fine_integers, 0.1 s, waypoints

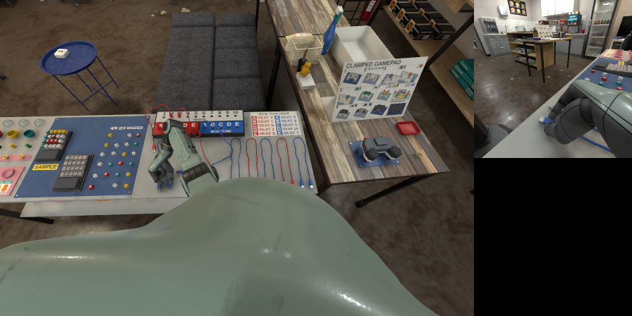R 324 404 18, -46 -34 -82, -60 80 0, 1, tips 21 42 148, 21 70 150, 8 53 81, -13 49 72. Base. Camera 92 14 861, 45 11 -88, 23 -97 0
32436,40371,1780,8025,-24234,2497,63,2106,4154,14826,2148,6984,14967,837,5269,8081,-1334,4899,7204,0,0,0

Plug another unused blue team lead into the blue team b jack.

32436,40371,2180,8007,-24264,2465,0,2112,5532,14393,2332,5753,14526,836,5265,7739,-1336,5052,6811,1,0,0
